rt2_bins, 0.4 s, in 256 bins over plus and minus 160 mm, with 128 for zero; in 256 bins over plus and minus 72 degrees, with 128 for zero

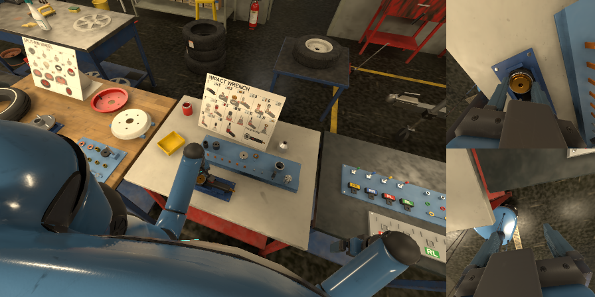R 291 -366 961, 0 0 -100, 0 -100 0, 94. L 405 259 896, 0 0 -100, 81 -59 0, 49. Base. Camera 90 35 1708, 52 18 -83, 34 -94 1

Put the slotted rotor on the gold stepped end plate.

0 128 128 128 128 128 128 0 128 128 134 128 128 128 122 128 128 128
